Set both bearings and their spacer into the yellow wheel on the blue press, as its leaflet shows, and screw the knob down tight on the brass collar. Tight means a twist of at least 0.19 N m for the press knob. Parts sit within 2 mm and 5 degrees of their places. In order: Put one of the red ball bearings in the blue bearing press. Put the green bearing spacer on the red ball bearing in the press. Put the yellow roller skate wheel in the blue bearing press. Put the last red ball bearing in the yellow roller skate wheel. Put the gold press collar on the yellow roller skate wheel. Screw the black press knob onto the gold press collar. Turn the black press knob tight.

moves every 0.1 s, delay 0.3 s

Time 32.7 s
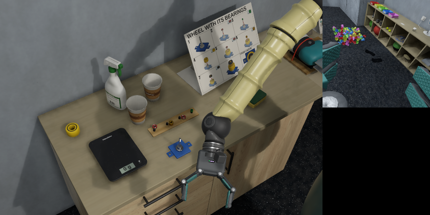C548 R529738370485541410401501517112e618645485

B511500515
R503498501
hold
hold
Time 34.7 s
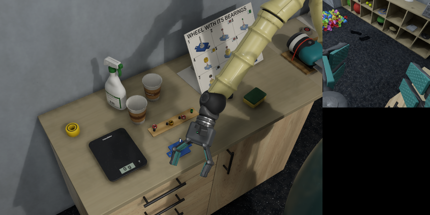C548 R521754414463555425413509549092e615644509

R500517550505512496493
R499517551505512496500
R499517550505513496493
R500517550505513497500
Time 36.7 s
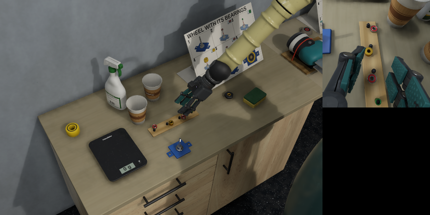C548 R522790512439578488482500598048e636655530

hold
R500499499500500500500
hold
R500502500500500500492
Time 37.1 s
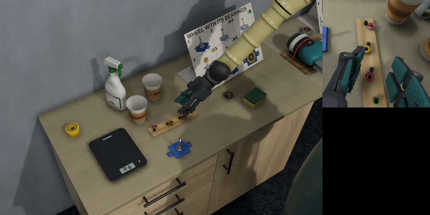C548 R522790513439579490483500598048e636656532

R499508500
R498516499500500500484
R498522500
R498524500
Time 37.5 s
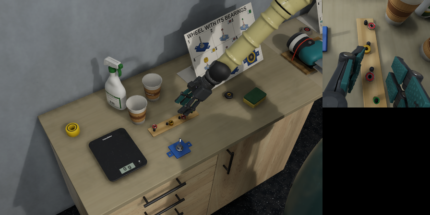C548 R522791513439579489483500598044e636656532

R499519500500500501500
R499513499
R500506499
R500502499
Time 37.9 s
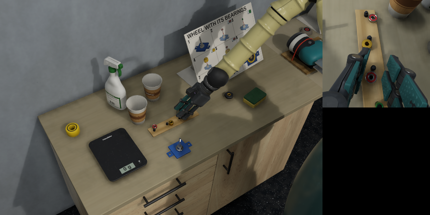C548 R521801513439579489482500598032e636667540

hold
R500500500500500500483
hold
hold
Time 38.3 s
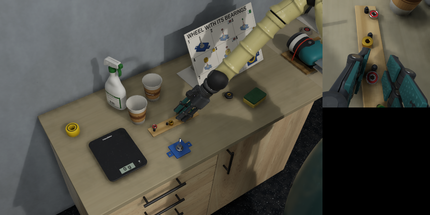C548 R521803513439578489483500598032e638673544

R500499499
hold
R500500499500500500493
R500500500500500500504
R500500500
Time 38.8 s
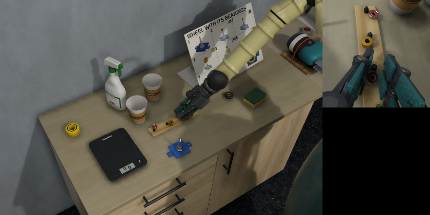C548 R521803513439578489483500598021e638673544

hold
hold
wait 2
R500492499
R499483498500501500500
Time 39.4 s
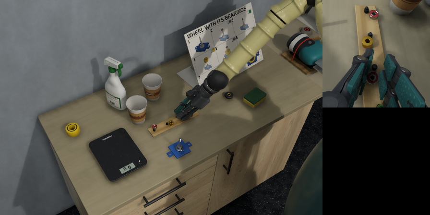C548 R521803513439578489483500598021e638673544

R497475489500504500500
R493472478500508500500
R490474468500512499500
R488477462500515500500
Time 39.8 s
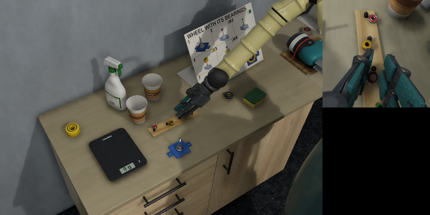C548 R520798512439578490484500599021e638670542

R487480457500517500500
R487483457500517501500
R488486460500516501500
R489490464500514501500
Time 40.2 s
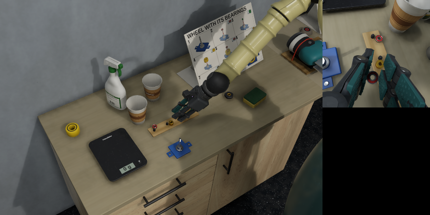C548 R516788498438579502503500600021e637668541

R491493470500511500500
R493496476500509500500
R495498483500507500500
R497500488500504500500
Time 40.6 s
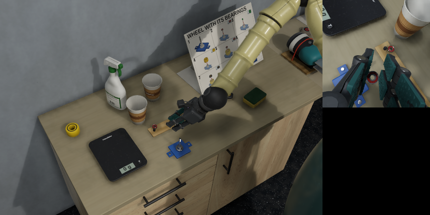C548 R512782481440578516526501597021e624668536

R498501494500502500500
hold
R500500500
hold
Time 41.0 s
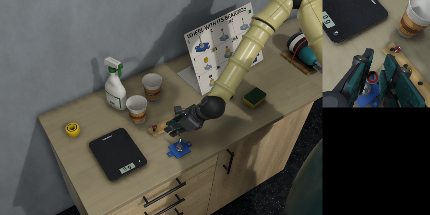C548 R510782474442578521534501594021e615667530

R501500500
R507501497
R513502494
R514504494
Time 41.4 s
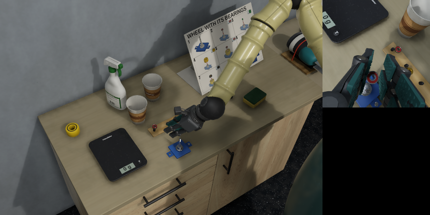C548 R510782474442578521535501594021e614667530

R510505496
R505504498
hold
hold
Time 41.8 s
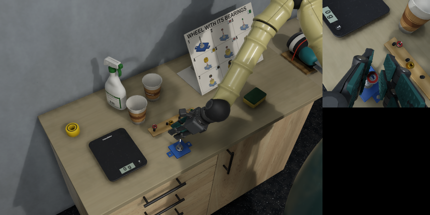C548 R514783472441578521535501594021e615667531

hold
R500501499
hold
R500502500
R500503500
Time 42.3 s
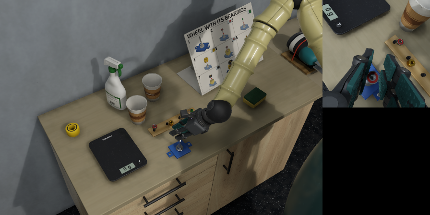C548 R515784472442578521535501594021e615668531

R500504500
R500505499
R500505499
R500505500
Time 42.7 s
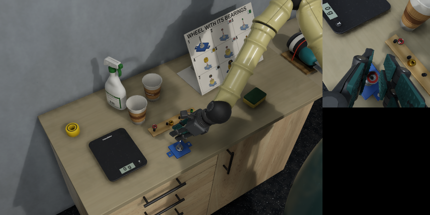C548 R515785472442578521534501594021e614669532

R500505500
R500505500
R500504500
R500504499
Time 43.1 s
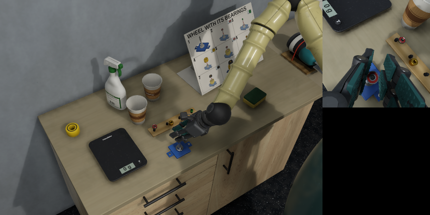C548 R515787472442578521534500594021e613670532

R500505499
R500505500
R500505500
R500505500
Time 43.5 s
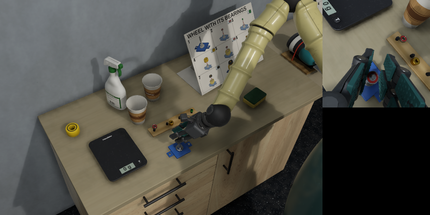C548 R515789472442578521535500594021e612672532

R500505499
R500504499
R500504500
R500505500
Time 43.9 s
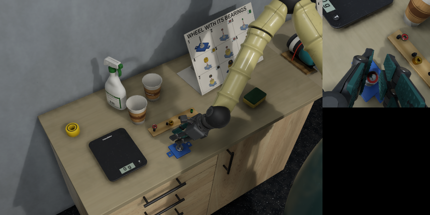C548 R515792472442578521535501594021e611673533

R500505500
R500505499
R500505499
R500505500
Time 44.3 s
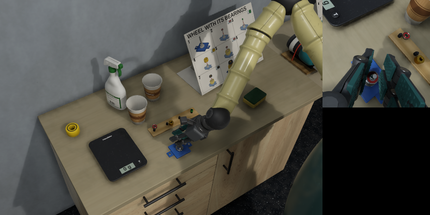C548 R515794472442578521535500594021e610675533

R500504500
R500504499
R500504499
R500505500
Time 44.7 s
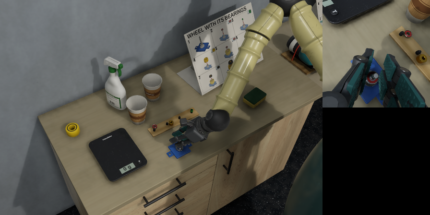C548 R515796472442578521535500594021e609677534

R500505500
R500505499
hold
R500501500
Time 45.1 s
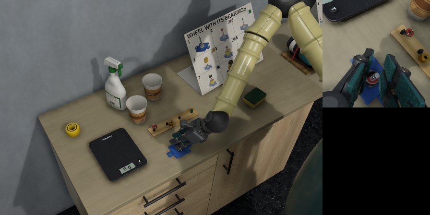C548 R515798472442578521535500594021e608678534

R500500500
hold
hold
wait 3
R500500500500500500511
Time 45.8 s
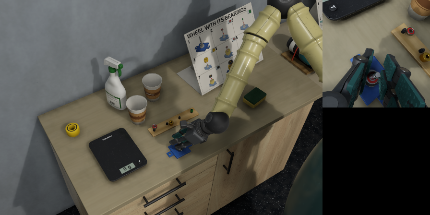C548 R515799472442578521534500594021e607679534

hold
hold
hold
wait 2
R500491500
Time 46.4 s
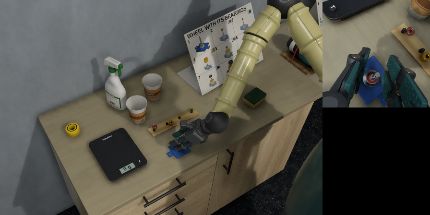C548 R515799472442578521534501594032e607680534

R500482500
R501471502
R502463507
R505460516500501500500
R508462525500502500500
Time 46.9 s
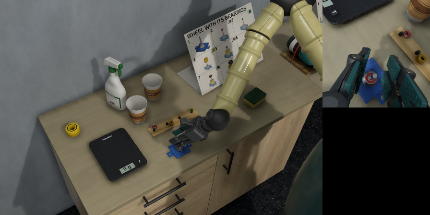C548 R515794472442578521534501594032e609677534

R511472536500503499500
R512485543500503499500
R513499546500503500500
R514509547501503500497
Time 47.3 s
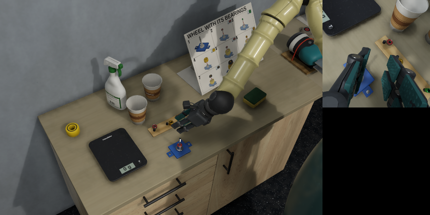C548 R518777481442578522536501593032e623666534

R514516545501503500500
R513520542500503500500
R512523538500503499500
R510523533501503499500
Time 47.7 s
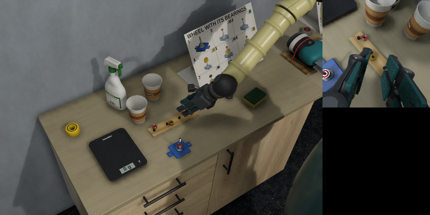C548 R524778501443578525540500592029e640667540

R508522526
R506519519500502500500
R504514512
R503511506
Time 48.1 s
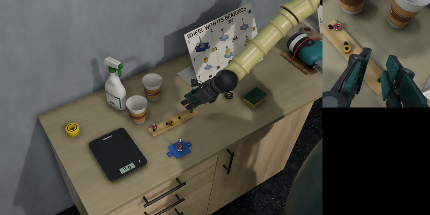C548 R529788517445579527544500590029e649675547

R501505502
R500501500
hold
hold
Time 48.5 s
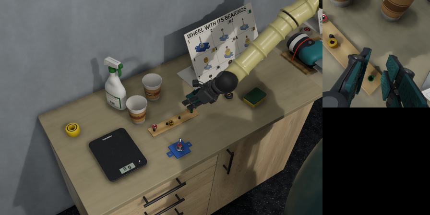C548 R530793522445579527545500589029e651680550

R500508499500500500496
R500516499
R500518500
R500513500
R500507499
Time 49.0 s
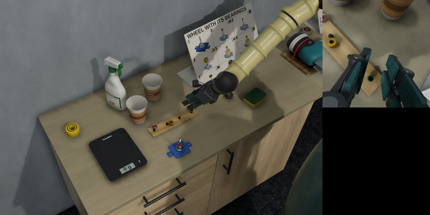C548 R530795522445579528545500589026e650681551

hold
hold
R500500500500500500482
hold
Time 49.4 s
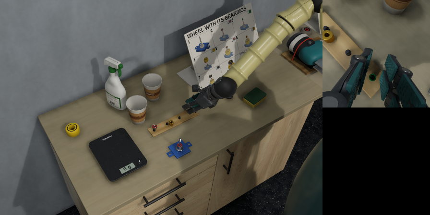C548 R530801522445579527545500589025e648685552

hold
R500499499
hold
hold
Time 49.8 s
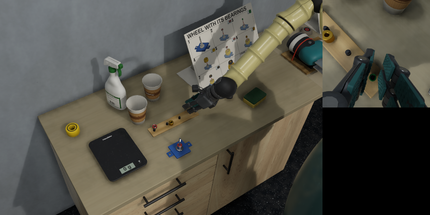C548 R530801522445579527545500589011e648686552

hold
R500492500
R499483498
R497476488
R493474477501499500500
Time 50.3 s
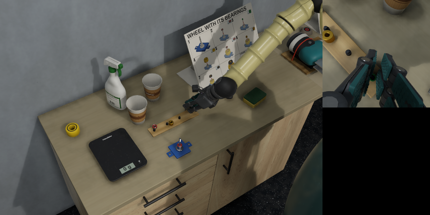C548 R530801522445579527545500589012e648686552

R488475467501498500500
R487479459500497500500
R486483455500497500500
R485485455500497500500
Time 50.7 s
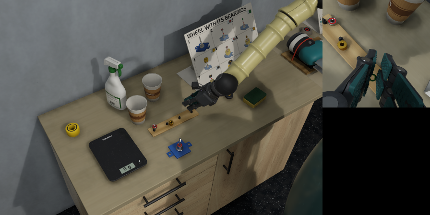C548 R528790515444578528544500590012e648679549

R485488454500497500500
R485491454500497500500
R486494456499497500500
R488498461499497500500
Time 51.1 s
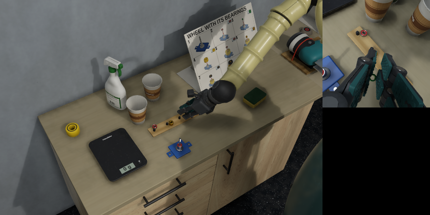C548 R522783496443579525540499592012e636671542

R490502468500497500500
R492505475
R495508485500499500500
R498508492
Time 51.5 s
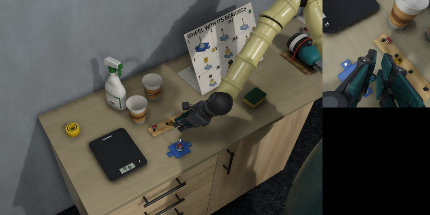C548 R517782478443579523536500593012e622667535

R499505497
hold
hold
hold
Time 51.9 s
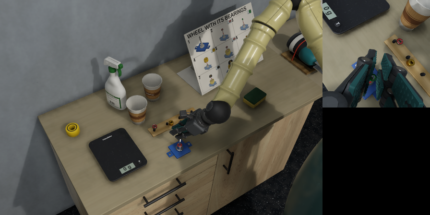C548 R515785472443579522535499594012e614669532

hold
R501501500
R501502499
R500503499
R500504500
R500505500
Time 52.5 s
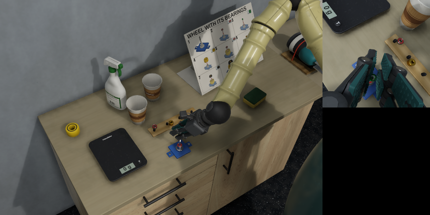C548 R515785472443579522535499594012e614669532

R500505500
R500505499
R500505499
R500505500
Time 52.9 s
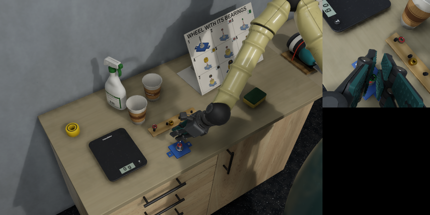C548 R515787472443579522535499594012e613671532

R500505500
R500505500
R500505499
R500505499
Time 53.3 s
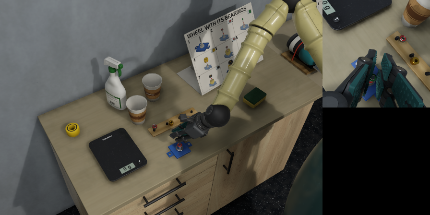C548 R515789472443579522535499594012e612672533

R500505500
R500505500
R500504500
R500504499
